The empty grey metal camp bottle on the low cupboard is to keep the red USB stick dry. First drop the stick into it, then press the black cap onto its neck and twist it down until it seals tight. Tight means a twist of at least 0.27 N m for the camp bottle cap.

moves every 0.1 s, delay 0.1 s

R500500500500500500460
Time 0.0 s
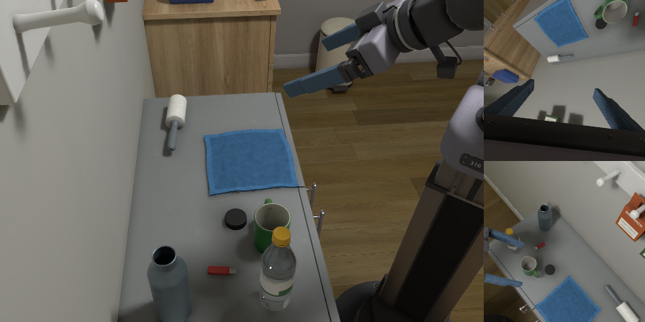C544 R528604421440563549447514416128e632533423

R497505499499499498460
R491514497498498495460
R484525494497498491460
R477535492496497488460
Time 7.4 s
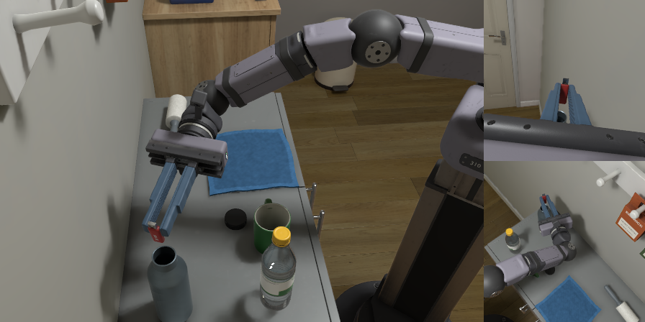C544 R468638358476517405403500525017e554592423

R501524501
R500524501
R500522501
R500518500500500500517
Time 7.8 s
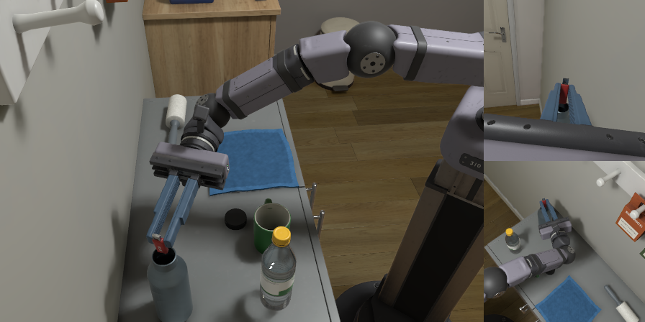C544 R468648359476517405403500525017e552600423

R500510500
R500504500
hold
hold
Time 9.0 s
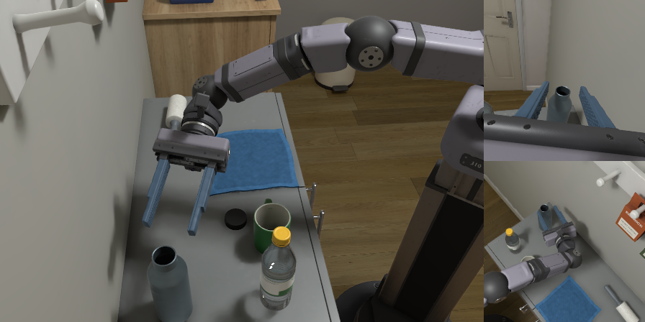C544 R472648373483535408402496517066e554595430

R516510554515492499500
R519517552515492499500
R522527546514493499500
R524536539514492499500
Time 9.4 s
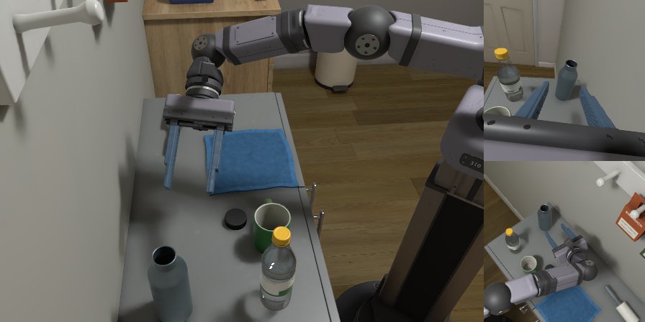C544 R478654397493554416400495505066e555596438

R526543530515492499500
R526547523515492499500
R526548516514491499500
R524546513514491498500
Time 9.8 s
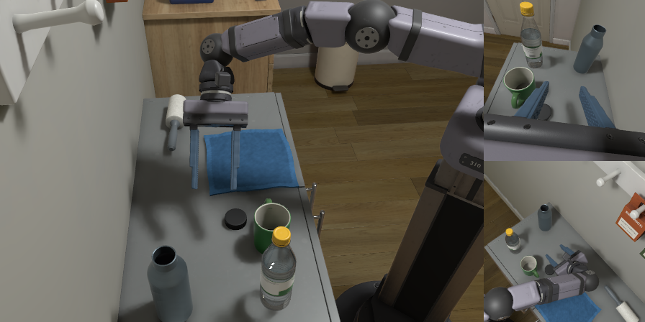C544 R489672409502570429400496493066e556595440

R519537509512493498500
R513525506510495499500
R507512504506497500500
hold
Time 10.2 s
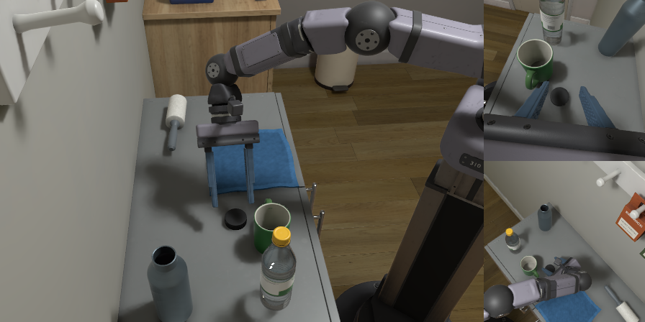C544 R497686413510580442402500482066e555594437

R500500500
hold
R500501499
R501508500
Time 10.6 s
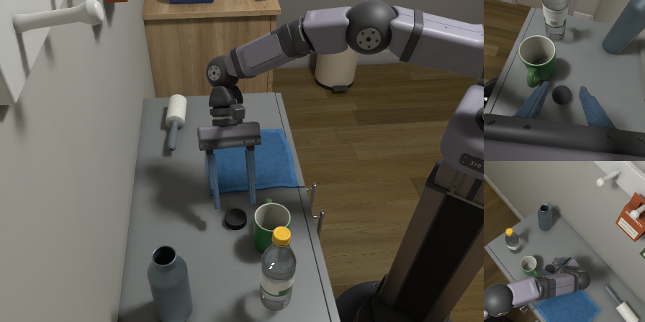C544 R497687413510581442402500482066e555594437

R501516500
R501522500
R500524500
R500521500
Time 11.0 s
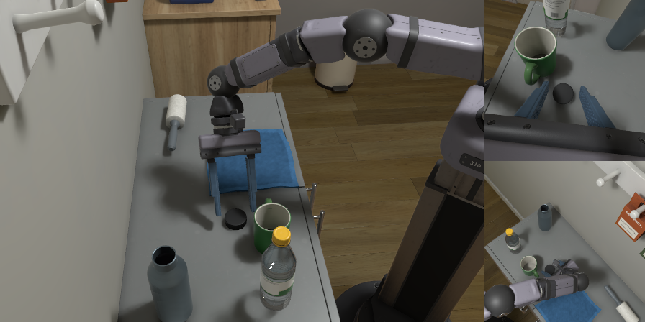C544 R498695413511581442402500482066e555600438

R500515500
R500507500
R500502500
hold
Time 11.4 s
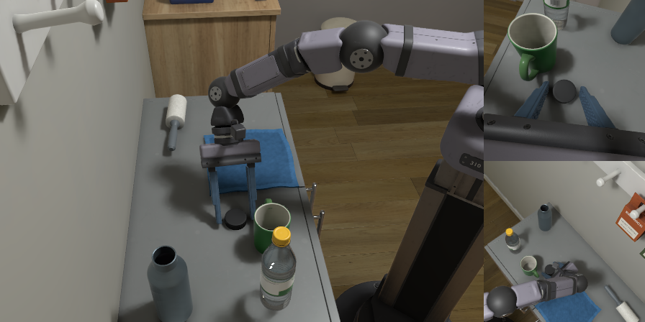C544 R498699413510581442402500482066e554604438

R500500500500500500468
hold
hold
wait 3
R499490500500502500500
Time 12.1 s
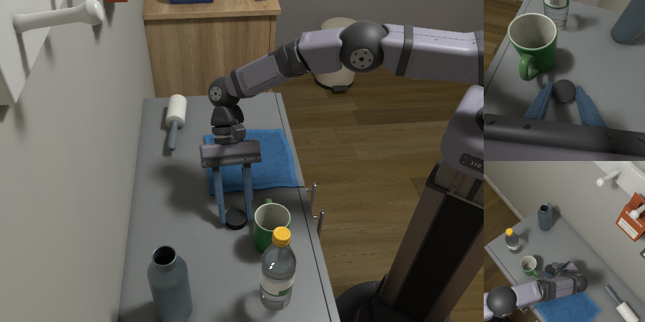C544 R497699413510581442402500482048e554604438

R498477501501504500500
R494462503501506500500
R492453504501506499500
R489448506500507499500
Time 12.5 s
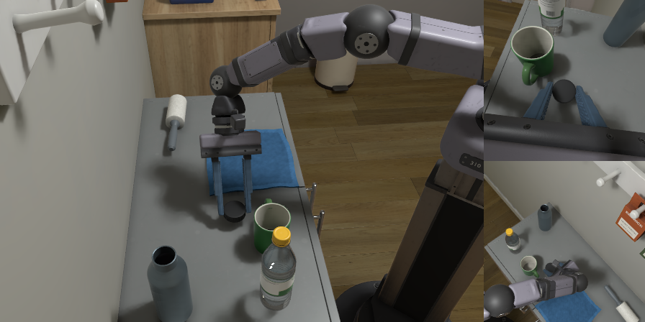C544 R496687413506581442401500489049e556591438

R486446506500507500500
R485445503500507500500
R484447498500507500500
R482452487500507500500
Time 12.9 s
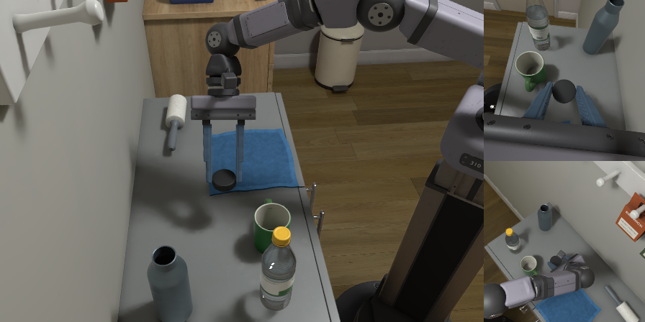C544 R490664415500582443400500500049e559580437

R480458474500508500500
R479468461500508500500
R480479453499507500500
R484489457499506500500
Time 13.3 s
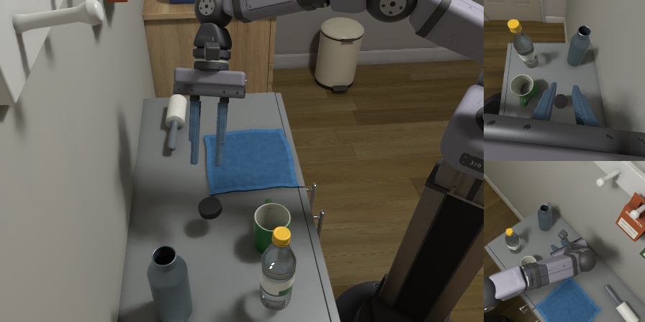C544 R482648403494582443401500511034e560576429

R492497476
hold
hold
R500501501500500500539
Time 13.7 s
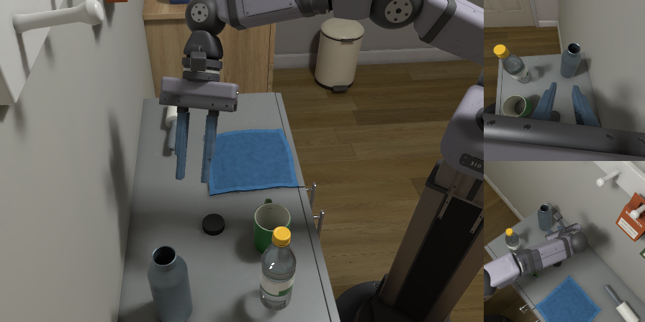C544 R479646394492582443401500515034e559576426

R502510503500501500500
R504520508500502500500
R505532515500503500500
R506541519500504500500
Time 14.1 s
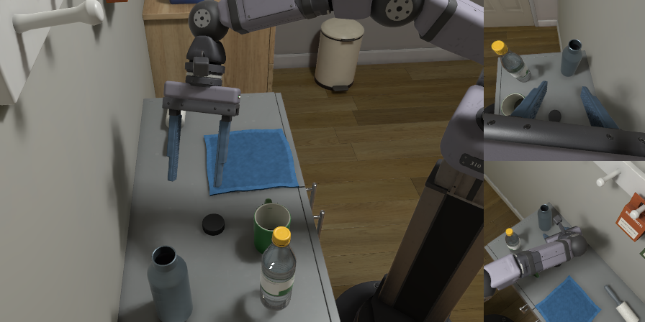C544 R480652396490582443401500517073e560576428

R508548520499505500500
R509550521499504501500
R508549520500504501500
R507545518500504500500
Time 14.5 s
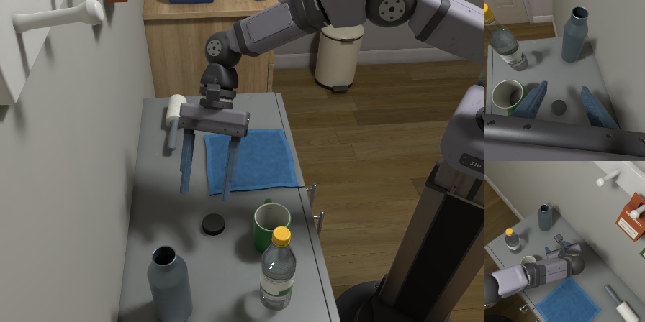C544 R483673405487581443403500523073e558580433

R504536511500504500500
R502525506500503500500
R501512502
R500504500
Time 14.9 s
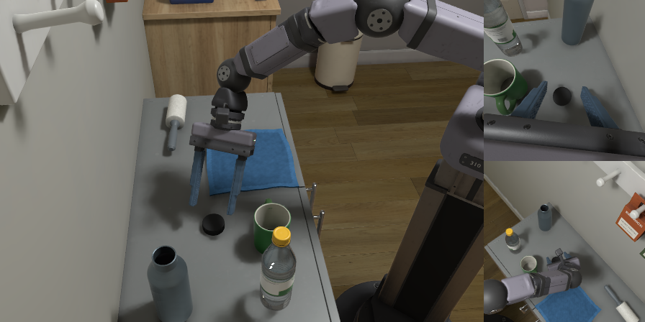C544 R485686409484581443404501528073e557586435

hold
hold
R500507500
R500516500
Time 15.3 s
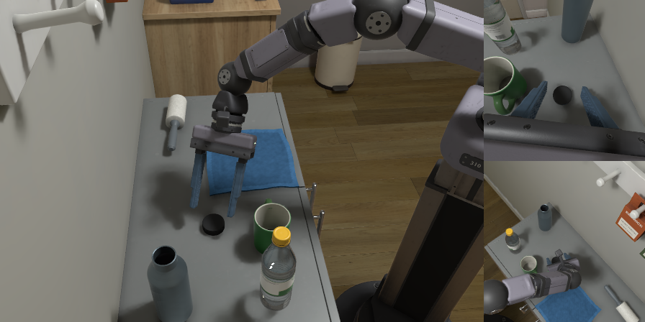C544 R484687409484581444404500528073e557586435

R500523500
R500524500
R500521500
R500515501
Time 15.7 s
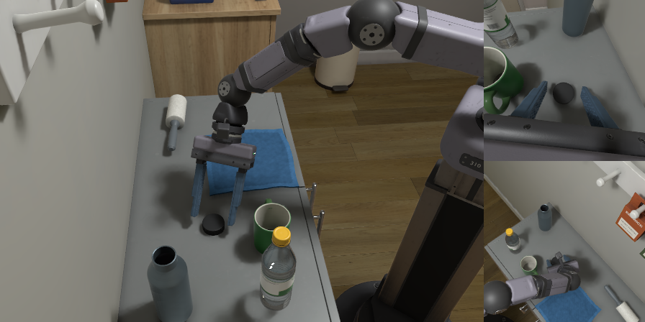C544 R485696409484581443404501528073e555594435

R500508501
R500502500
hold
R500499500500500500461
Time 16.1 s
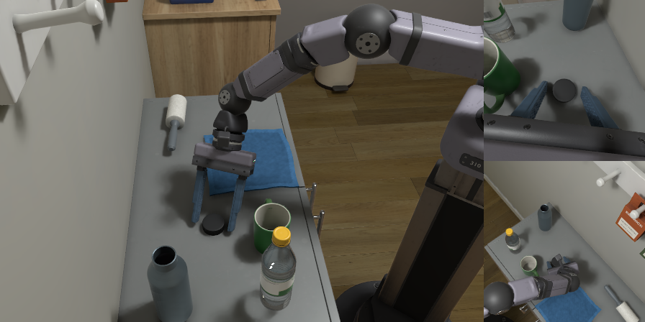C544 R485699409484581444404500528073e555595436

R500500500
hold
hold
hold
hold
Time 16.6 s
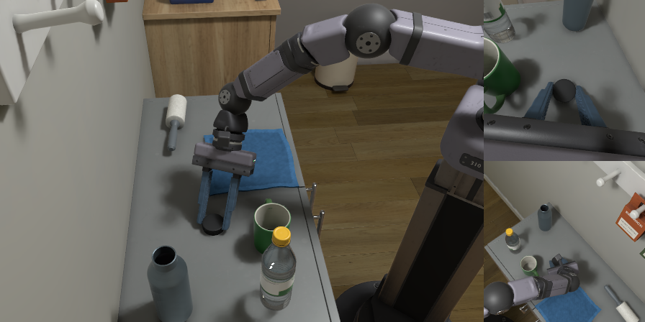C544 R485699409484581444404500528048e555595436

R500491500
R499481498
R497469493
R496462487500501500500
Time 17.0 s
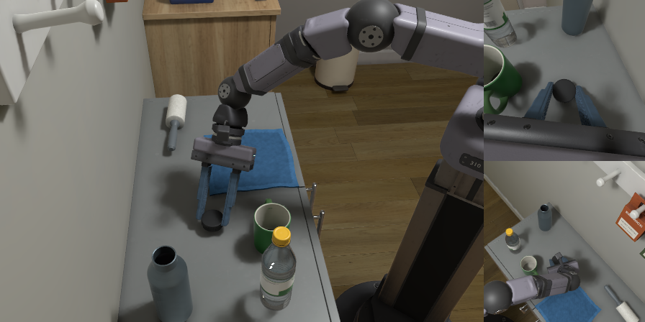C544 R484692408484581443404500528048e556589435

R494456482
R493455478
R493456476500501500500
R492457476
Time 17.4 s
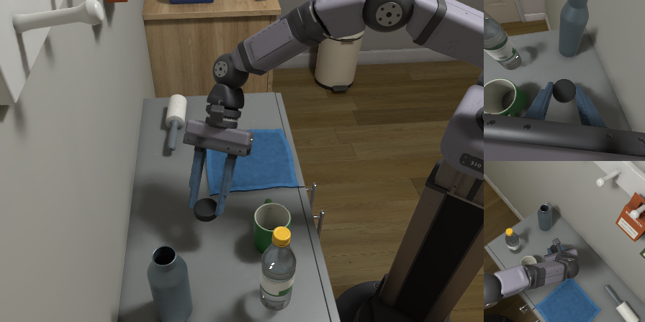C544 R481673399482581444405500530048e559577429

R492457474
R491458472499501500500
R490462468
R488466465
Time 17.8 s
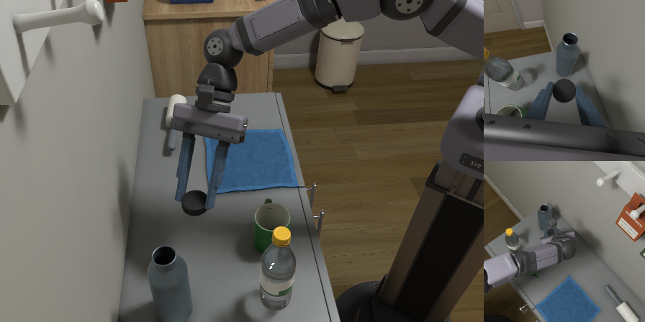C544 R478655387482581444405500531048e562571423

R487472460500501500500
R486480458
R486489457499501500500
R486496459
